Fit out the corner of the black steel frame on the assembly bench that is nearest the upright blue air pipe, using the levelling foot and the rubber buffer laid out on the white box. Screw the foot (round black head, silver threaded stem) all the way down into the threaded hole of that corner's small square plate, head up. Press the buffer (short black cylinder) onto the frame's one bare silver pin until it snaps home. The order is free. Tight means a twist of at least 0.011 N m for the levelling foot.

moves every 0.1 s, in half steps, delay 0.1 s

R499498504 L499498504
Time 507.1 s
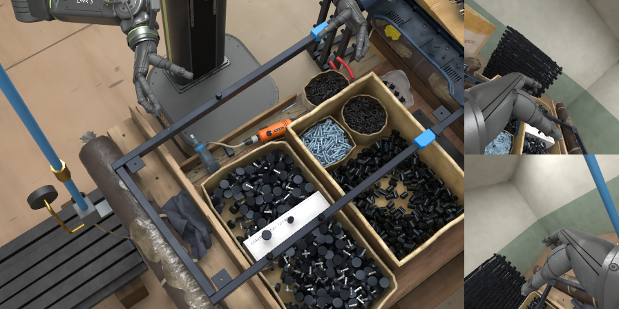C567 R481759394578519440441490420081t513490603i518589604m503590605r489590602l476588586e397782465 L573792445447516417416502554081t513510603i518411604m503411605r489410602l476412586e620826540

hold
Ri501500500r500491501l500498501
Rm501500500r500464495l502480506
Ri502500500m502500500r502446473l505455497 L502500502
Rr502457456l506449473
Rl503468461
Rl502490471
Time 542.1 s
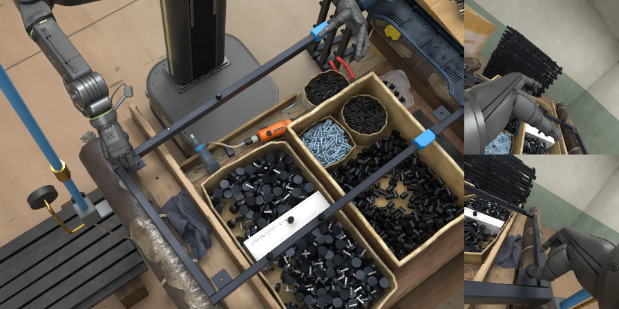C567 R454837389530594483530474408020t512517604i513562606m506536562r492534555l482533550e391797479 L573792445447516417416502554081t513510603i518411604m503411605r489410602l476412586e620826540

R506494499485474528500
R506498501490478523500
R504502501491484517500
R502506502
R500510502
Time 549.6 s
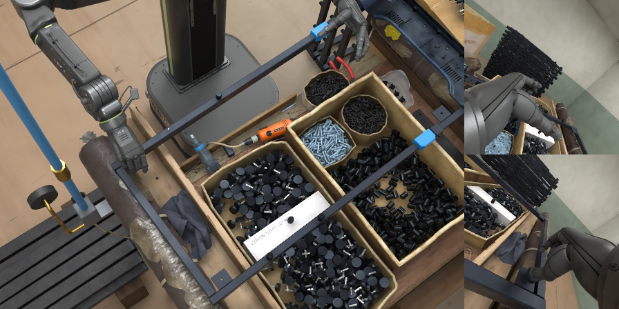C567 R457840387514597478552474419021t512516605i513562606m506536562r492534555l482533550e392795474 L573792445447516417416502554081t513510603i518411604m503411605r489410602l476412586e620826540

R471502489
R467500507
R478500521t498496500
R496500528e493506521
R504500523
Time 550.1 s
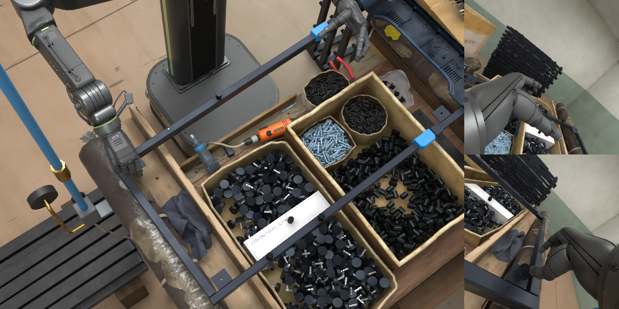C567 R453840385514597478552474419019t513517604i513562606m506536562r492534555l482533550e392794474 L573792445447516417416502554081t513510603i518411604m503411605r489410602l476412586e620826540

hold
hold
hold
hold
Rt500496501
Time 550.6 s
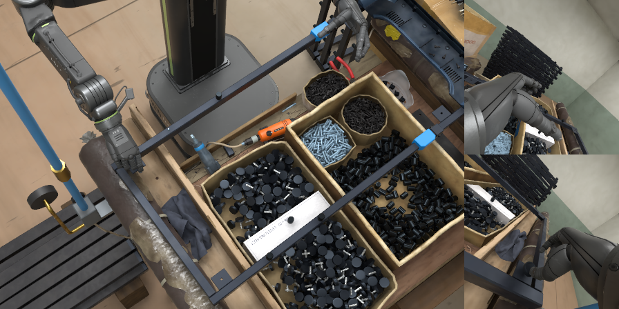C567 R454840388514596478552474419020t512517604i513562606m506536562r492534555l482533550e392795476 L573792445447516417416502554081t513510603i518411604m503411605r489410602l476412586e620826540

hold
R506500503
R515500505
R524502502
R524502488
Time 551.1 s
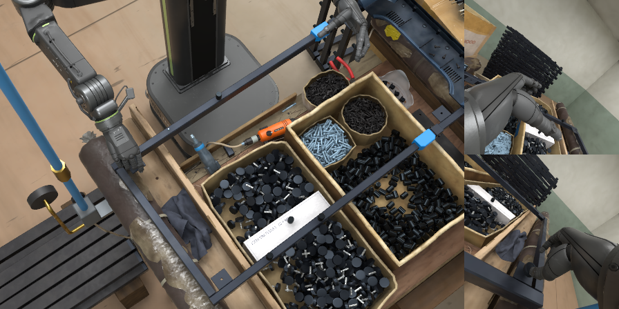C567 R455840388514597478552474419020t512516605i513562606m506536562r492534555l482533550e392795476 L573792445447516417416502554081t513510603i518411604m503411605r489410602l476412586e620826540

R514502476t501496500
R495502471
R479502478
R468502495t499497500
R470502513
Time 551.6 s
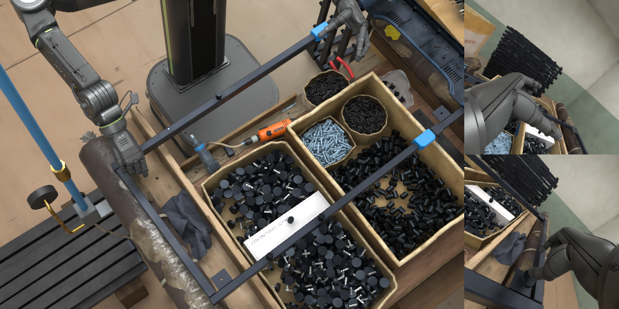C567 R457840385514597478552474419021t514516605i513562606m506536562r492534555l482533550e393795472 L574792445447516417416502554081t513510603i518411604m503411605r489410602l476412586e620826540

R481502529
R501500533t498496501
R520500526
R531502509
R528502488t499495500
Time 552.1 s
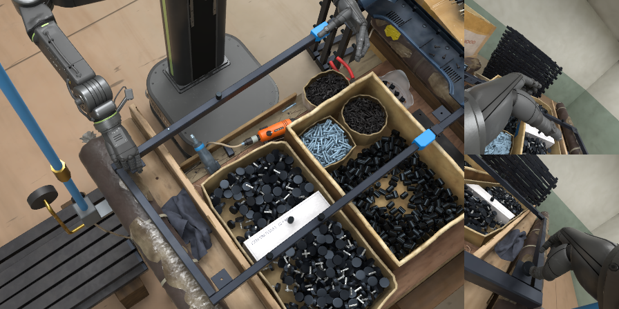C567 R454840388514596478552474419020t512517605i513562606m506536562r492534555l482533550e392795476 L573792445447516417416502554081t513510603i518411604m503411605r489410602l476412586e620826540

R516502476
R495502471t500496500
R477502478t500497500
R466502495
R470502513t498497500e492504523
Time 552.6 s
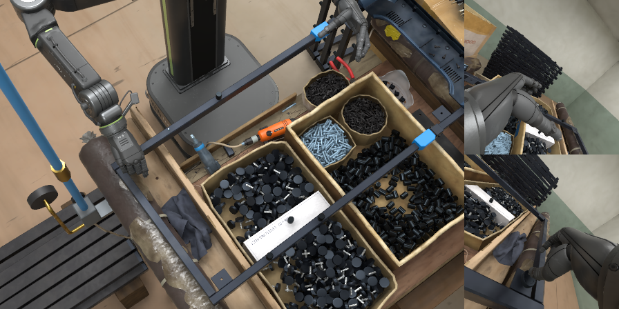C567 R457840385514597478552474419021t514516604i513562606m506536562r492534555l482533550e393795472 L574792445447516417416502554081t513510603i518411604m503411605r489410602l476412586e620826540

R483500530
R503500533
R521500524
R531502507
R528502488
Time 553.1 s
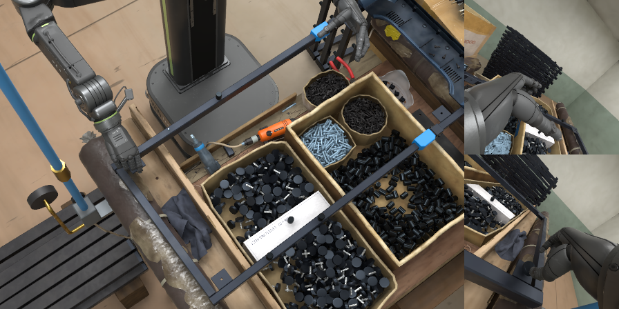C567 R454841388514596478552474419020t512516604i513562606m506536562r492534555l482533550e392795476 L573792445447516417416502554081t513510603i518411604m503411605r489410602l476412586e620826540

R516502476
R495502471
R477502478
R466502495t499498501
R470500513
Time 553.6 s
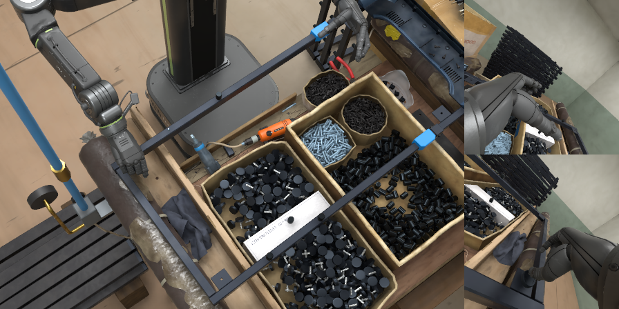C567 R457841385514597478552474419021t514516604i513562606m506536562r492534555l482533550e393795472 L574792445447516417416502554081t513510603i518411604m503411605r489410602l476412586e620826540

R483500530t498496501
R503500533
R521502524
R529502507
R528502488
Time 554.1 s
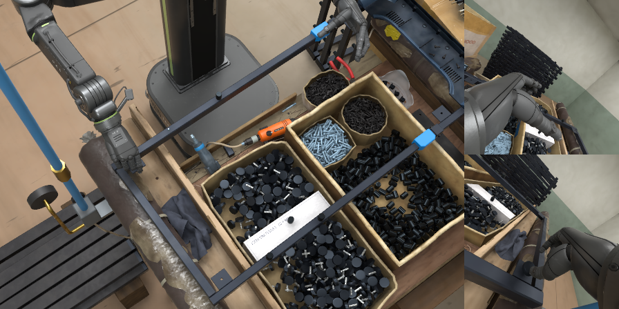C567 R454841388514596478552474419020t512517605i513562606m506536562r492534555l482533550e392794476 L573792445447516417416502554081t513510603i518411604m503411605r489410602l476412586e620826540

R516502474t500495500
R497502471e508506475
R479502478e503506492
R466502497t499497500e496504514
R469502515e492502525
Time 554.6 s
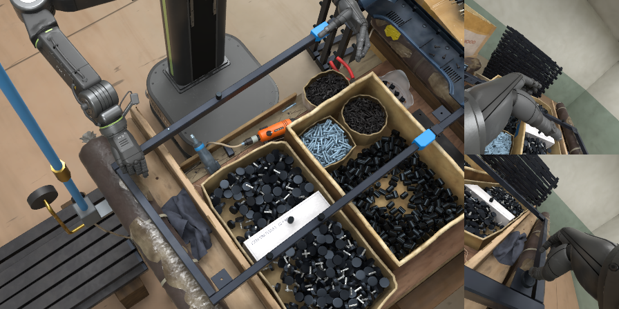C567 R457841385514597478552474419021t513516605i513562606m506536562r492534555l482533550e393795472 L574792445447516417416502554081t513510603i518411604m503411605r489410602l476412586e620826540

R483500530
R503500533
R521500524
R529500507
R528500488
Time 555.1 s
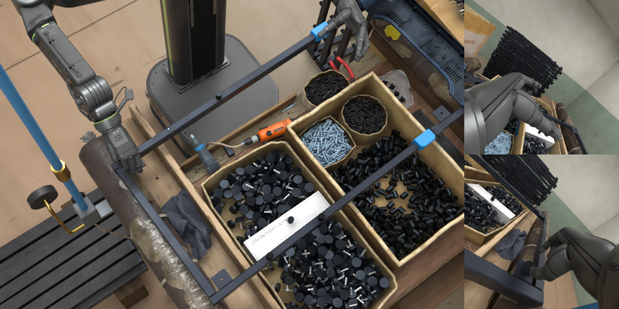C567 R454841388514596478552474419020t512517604i513562606m506536562r492534555l482533550e392795476 L573792445447516417416502554081t513510603i518411604m503411605r489410602l476412586e620826540

R516502474
R495502471
R479502478
R466502495
R470500513
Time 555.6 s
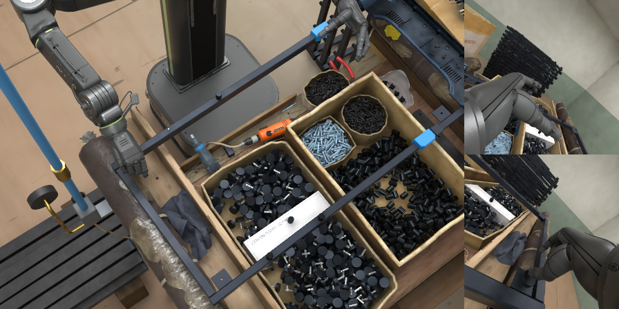C567 R457841385514597478552474419021t514516604i513562606m506536562r492534555l482533550e393795472 L574792445447516417416502554081t513510603i518411604m503411605r489410602l476412586e620826540

R483500530
R503500533
R521500524
R529500507
R528500488
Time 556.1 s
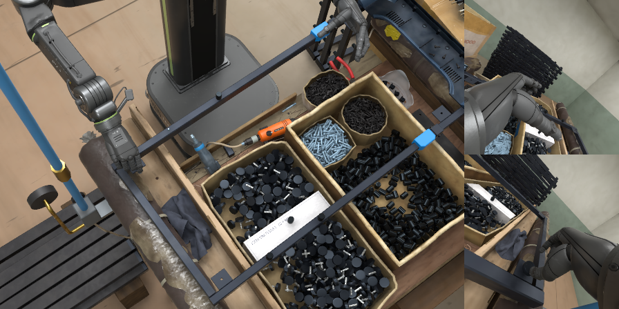C567 R454841388514596478552474419020t512517604i513562606m506536562r492534555l482533550e392794476 L573792445447516417416502554081t513510603i518411604m503411605r489410602l476412586e620826540

R516500474
R497502471e506508477
R479502478t499498501
R466502497
R470502513t498498501
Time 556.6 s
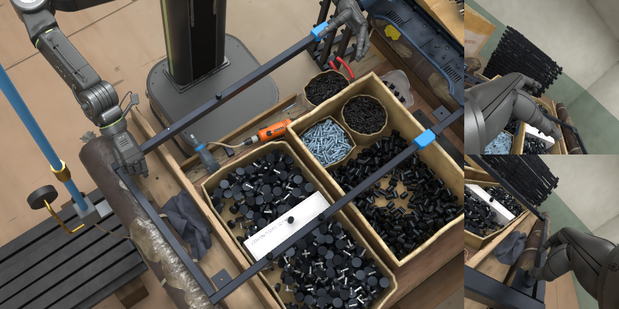C567 R457841385514597478552474419021t514516604i513562606m506536562r492534555l482533550e393795472 L574792445447516417416502554081t513510603i518411604m503411605r489410602l476412586e620826540

R483500530t498496500
R503500533
R521500524
R529500507t499495500
R528500488
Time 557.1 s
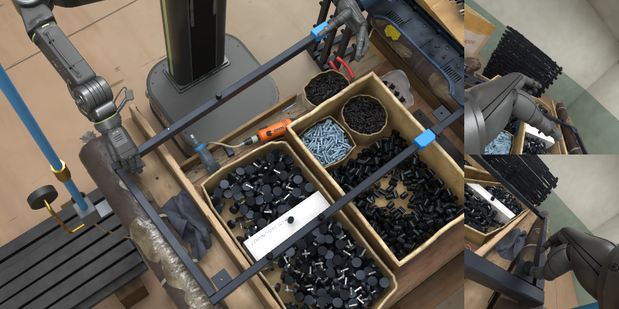C567 R454841388514596478552474419020t512517604i513562606m506536562r492534555l482533550e392795476 L573792445447516417416502554081t513510603i518411604m503411605r489410602l476412586e620826540

R516502476
R495502471
R479502478t500498500
R466502495
R470500511t498498501
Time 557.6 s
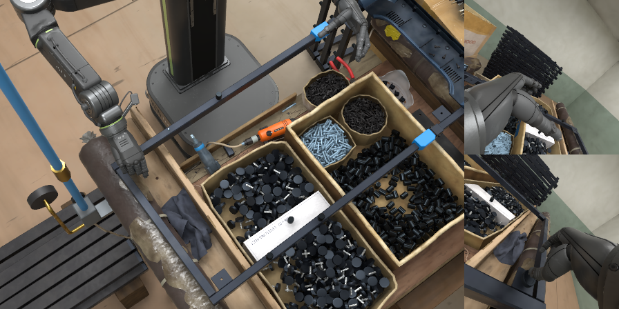C567 R457841385514597478552474419021t514516604i513562606m506536562r492534555l482533550e393795472 L574792445447516417416502554081t513510603i518411604m503411605r489410602l476412586e620826540

R486500526t498497501
R500500528
hold
Rt499496500
hold
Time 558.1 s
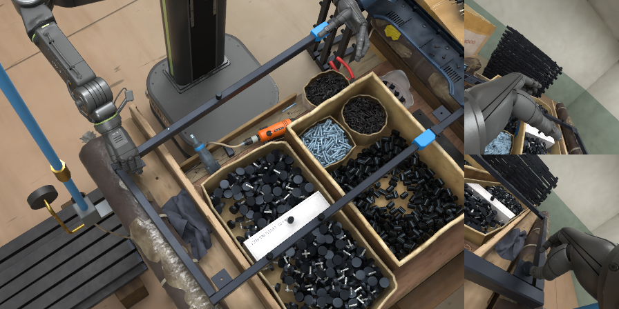C567 R454842388514596478552474419019t512517605i513562606m506536562r492534555l482533550e392794476 L573792445447516417416502554081t513510603i518411604m503411605r489410602l476412586e620826540

hold
Rt500496500
Rt500496500
hold
hold
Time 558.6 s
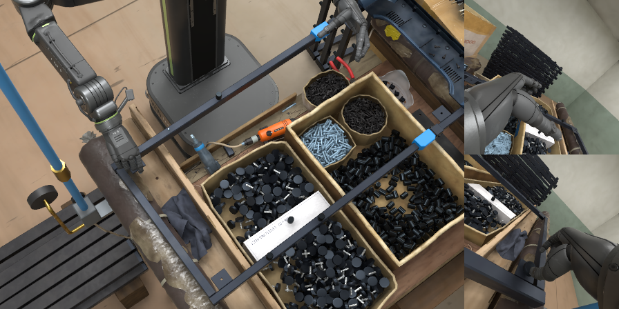C567 R454842388514596478552474419020t512517604i513562606m506536562r492534555l482533550e392794476 L573792445447516417416502554081t513510603i518411604m503411605r489410602l476412586e620826540

R510500504
R519500505
R525500498t501497501
R523500483
R508502473e506510473
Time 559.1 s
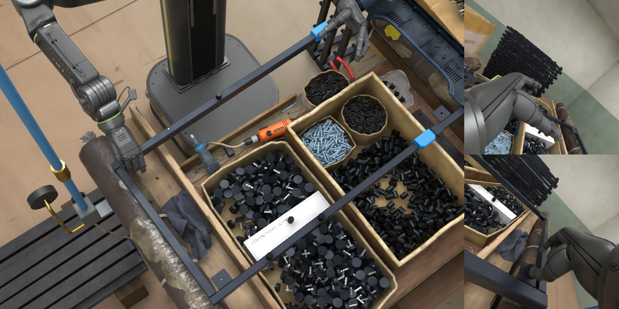C567 R457842388514597478552474419021t512516604i513562606m506536562r492534555l482533550e392794474 L573792445447516417416502554081t513510603i518411604m503411605r489410602l476412586e620826540

R491502470
R474502484t500498500
R465502501
R473502520t498497500
R487500532
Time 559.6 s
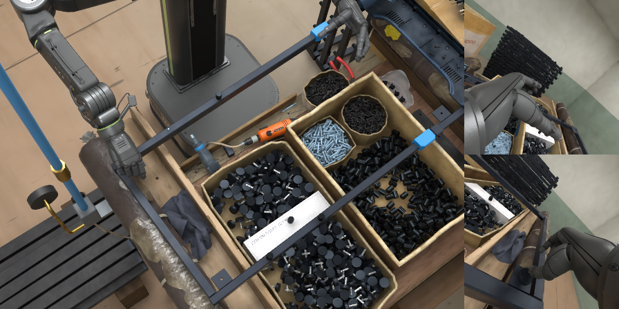C567 R455842385514597478552474419019t515518604i513562606m506536562r492534555l482533550e393795473 L573792445447516417416502554081t513510603i518411604m503411605r489410602l476412586e620826540

R507500532t498495501
R525500520
R530500501t498495500
R527502484t499495500
R508502473
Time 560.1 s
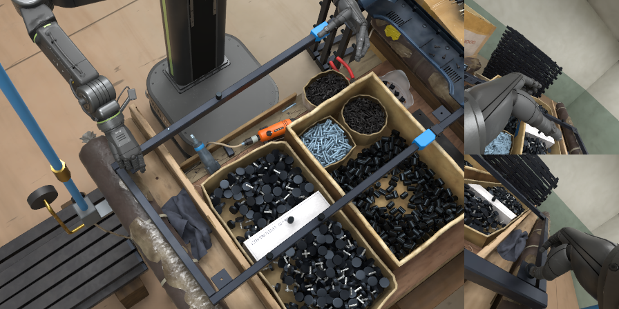C567 R456842389514596478552474419020t512517605i513562606m506536562r492534555l482533550e392795475 L573792445447516417416502554081t513510603i518411604m503411605r489410602l476412586e620826540

R490502472t500497500
R474502484
R465502501
R473500518
R487500532
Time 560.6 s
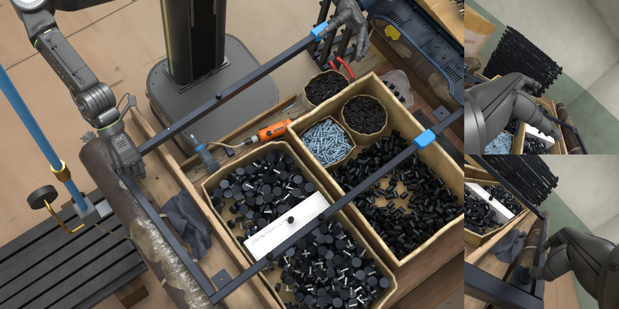C567 R455842385514597478552474419020t513517604i513562606m506536562r492534555l482533550e393795473 L573792445447516417416502554081t513510603i518411604m503411605r489410602l476412586e620826540

R509500530e493508517
R525500520e500508500
R530500501
R525502482t500497501
R508502473
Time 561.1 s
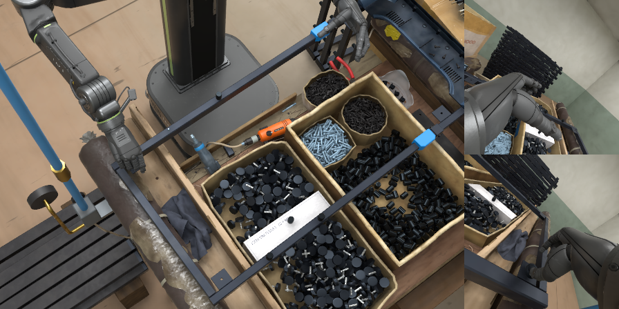C567 R456842389514596478552474419021t511516604i513562606m506536562r492534555l482533550e392795475 L573792445447516417416502554081t513510603i518411604m503411605r489410602l476412586e620826540

R490502472
R474502484t499499500
R465502501
R473500520
R487500532
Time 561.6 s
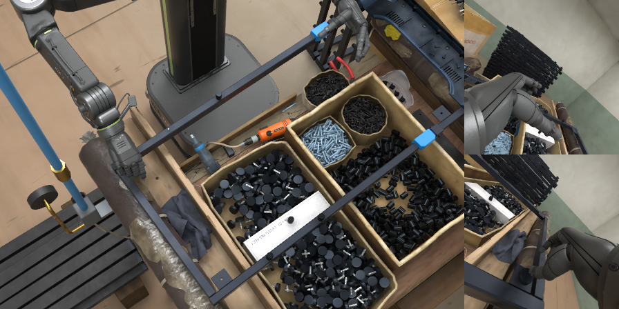C567 R455842385514597478552474419019t513518604i513562606m506536562r492534555l482533550e393795473 L573792445447516417416502554081t513510603i518411604m503411605r489410602l476412586e620826540

R509500532t498495501
R525500520
R530500501
R527502482t502495500
R510502473t505497500
